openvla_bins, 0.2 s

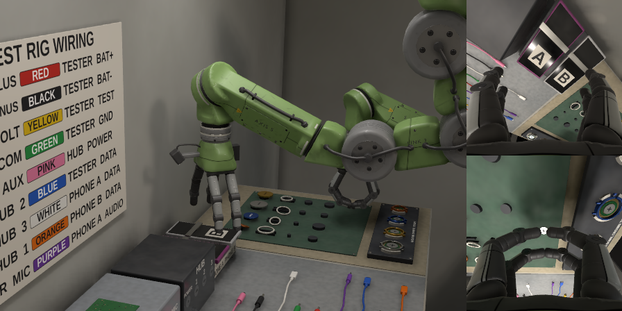R 282 126 1562, -8 98 16, 96 11 -26, 7, tips 18 -11 131, 18 11 131, -18 7 130, -18 -6 129. L -38 111 1304, -2 96 29, -37 -28 89, 126, tips 18 74 147, 18 -74 147, -18 -74 147, -18 74 147. Base. Camera 1412, 2 -96 -29

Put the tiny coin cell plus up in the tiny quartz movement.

162 124 144 128 128 128 0 128 128 128 128 128 128 128 128 128 128 128 128 128 128 128 128 128 128 255 128 128 128 128 128 128 128 128 128 128 128 128 128 128 128
